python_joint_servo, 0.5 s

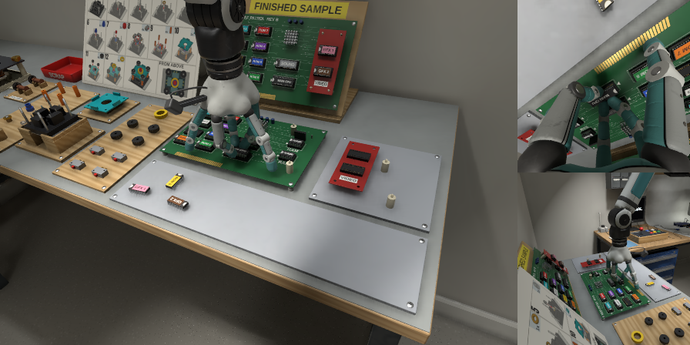R joints -20 52 97 0 32 -2, 575 188 30, 0 0 -100, 93 37 0, 13, tips 0 -15 146, 89 -29 145, 8 12 146, -8 12 146, -89 -29 145. Torso joints 807. Camera 269 -257 406, 48 60 -64, 74 -67 -7
arm.servo_j([-0.348, 0.902, 1.687, 0.000, 0.553, -0.033])
arm.gripper.move(0.013)
arm.move_thumb(0.000, -0.015, 0.146)
arm.move_index(0.089, -0.029, 0.145)
arm.move_middle(0.008, 0.012, 0.146)
arm.move_ring(-0.008, 0.012, 0.146)
arm.move_little(-0.089, -0.029, 0.145)
torso.move(0.807)

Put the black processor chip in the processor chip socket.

arm.servo_j([-0.348, 0.906, 1.684, 0.000, 0.550, -0.032])
arm.gripper.move(0.000)
arm.move_thumb(0.000, -0.011, 0.144)
arm.move_index(0.089, -0.029, 0.146)
arm.move_middle(0.007, 0.009, 0.145)
arm.move_ring(-0.007, 0.007, 0.144)
